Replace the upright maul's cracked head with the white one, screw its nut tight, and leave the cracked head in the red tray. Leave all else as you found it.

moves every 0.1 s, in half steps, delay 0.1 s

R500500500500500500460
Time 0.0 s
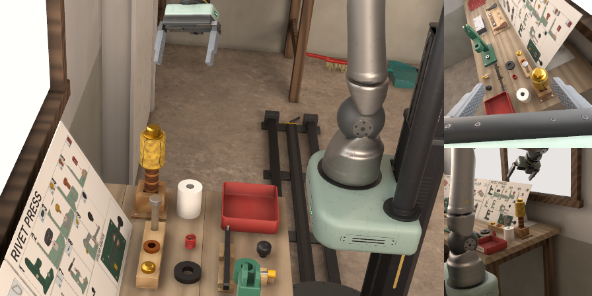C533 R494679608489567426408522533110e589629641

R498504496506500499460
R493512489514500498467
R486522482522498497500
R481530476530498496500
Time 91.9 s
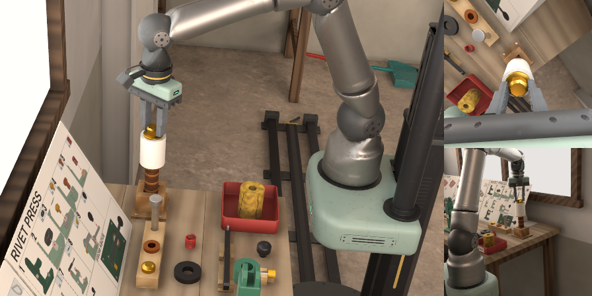C533 R480714593500600500420500559030e565638622

hold
hold
hold
R500494500
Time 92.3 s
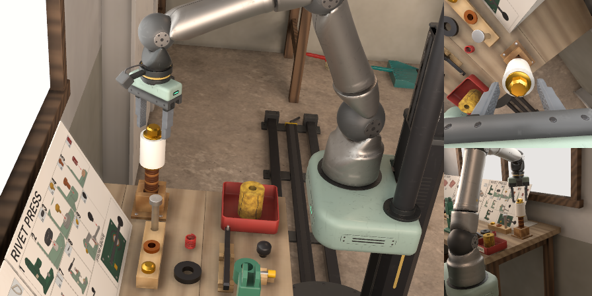C533 R480714593500600500420500561060e565638622

R500482500
R504466501499500504500
R508452503496500513500
R513452504493500521500
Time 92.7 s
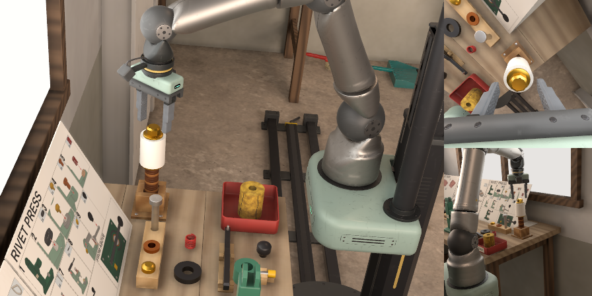C533 R481709593497600499421498561060e566637623

R517462506489500528500
R519470508488500532500
R521472507486500534500
R521472507486500534500
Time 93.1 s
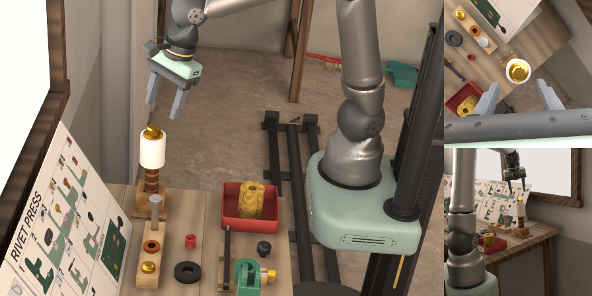C533 R485700595476597491422486561060e581631629

R521470507488500534500
R521470507488500536500
R521470507488500534500
R519472508488500532500
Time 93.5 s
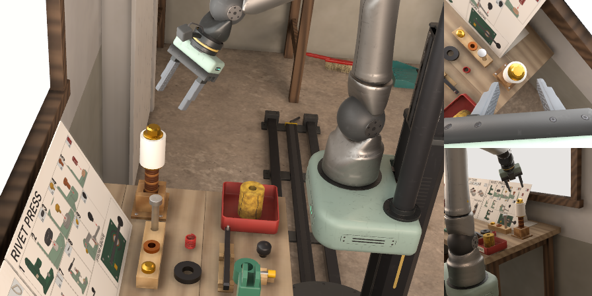C533 R489694596451585482428472563060e599628638

R515476506489500528500
R511484505492500517500
R504492501497500506500
R500500500500500502500
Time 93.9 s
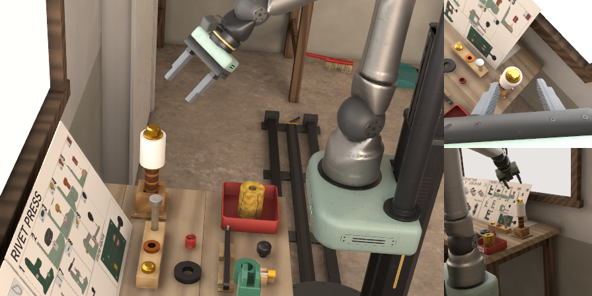C533 R492690598438575476433465566060e611628643

hold
hold
hold
hold
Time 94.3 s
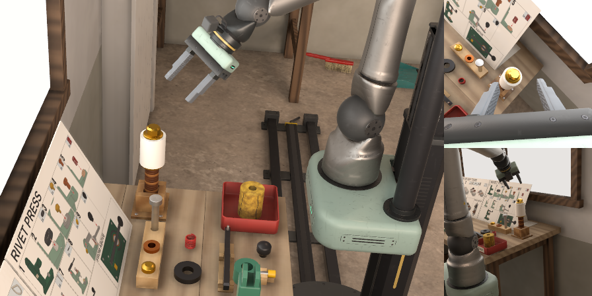C533 R492690597437574477433464566060e612628643

hold
hold
hold
hold
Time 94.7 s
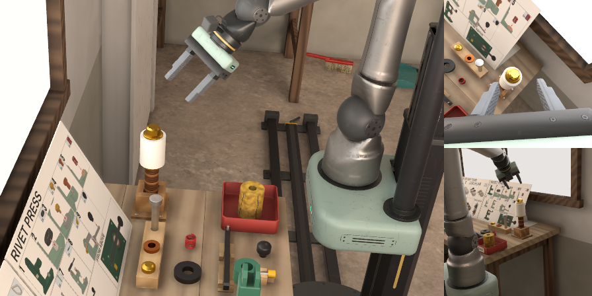C533 R492690597437574477433464566060e612628643

hold
hold
hold
hold
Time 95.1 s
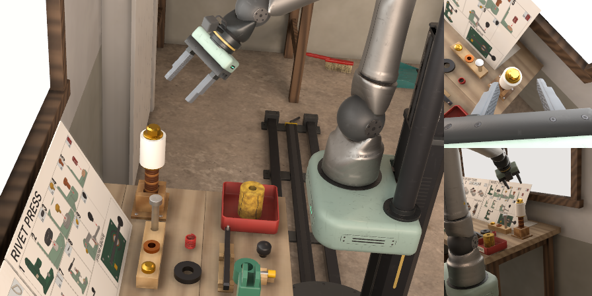C533 R492690597437574477433464566060e612628643

done
